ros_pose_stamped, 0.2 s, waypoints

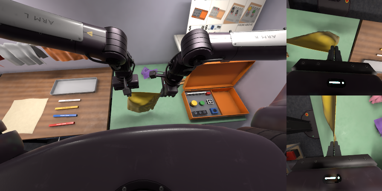R 356 -133 256, 1 15 -99, 100 -6 0, 2. L 371 44 262, -8 -1 -100, -2 100 0, 2. Base. Head -6 62. Camera 119 -7 709, 47 -5 -88, -10 -99 0
right_pose: {position: {x: 0.3559, y: -0.1328, z: 0.2563}, orientation: {x: -0.726, y: -0.684, z: -0.055, w: 0.052}}
right_gripper: {position: 0.0018}
left_pose: {position: {x: 0.3714, y: 0.0437, z: 0.2619}, orientation: {x: 0.011, y: -0.999, z: 0.002, w: 0.041}}
left_gripper: {position: 0.0020}
base: {forward: 0.0000, left: 0.0000, turn_left: 0.000}
head: {pan: -0.101, tilt: 1.079}

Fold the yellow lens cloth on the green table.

right_pose: {position: {x: 0.3803, y: -0.1360, z: 0.2665}, orientation: {x: -0.786, y: -0.613, z: -0.057, w: 0.048}}
right_gripper: {position: 0.0003}
left_pose: {position: {x: 0.4441, y: 0.0357, z: 0.2737}, orientation: {x: -0.104, y: -0.994, z: -0.008, w: 0.041}}
left_gripper: {position: 0.0000}
base: {forward: -0.0005, left: 0.0003, turn_left: 0.001}
